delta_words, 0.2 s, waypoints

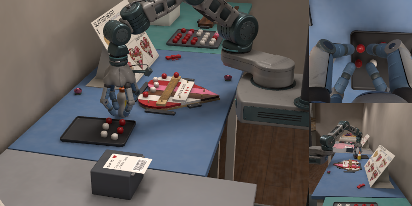R -121 717 1539, 1 100 0, -81 0 -58, 40, tips 0 -30 157, 29 0 158, 0 29 157, -29 0 157. Base. Camera 783, -1 41 91, 100 1 0

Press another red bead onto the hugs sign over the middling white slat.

R right 0 tipaway 0 close 1t500501500i500500500m500500500r500500500 B500500500
